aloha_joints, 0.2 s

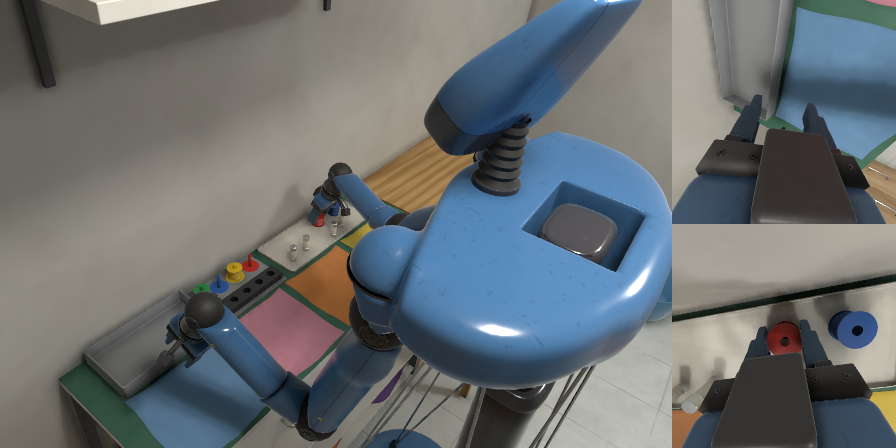R joints 20 40 57 7 -76 -20, 712 -411 32, 37 0 -93, 0 -100 1, 44. L joints 16 10 124 7 -108 -102, 522 311 134, 45 0 -89, -89 0 -45, 60. Torso joints 587. Base. Camera -190 759 1113, 46 -66 -60, -79 -61 7
[0.274, 0.176, 2.160, 0.128, -1.883, -1.780, 0.64, 0.341, 0.701, 0.993, 0.124, -1.333, -0.352, 0.47, 0.587, 0.000, 0.000, 0.000]

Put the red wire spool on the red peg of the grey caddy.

[0.274, 0.176, 2.160, 0.128, -1.883, -1.780, 0.64, 0.341, 0.703, 1.001, 0.125, -1.343, -0.350, 0.41, 0.587, 0.000, 0.000, 0.000]
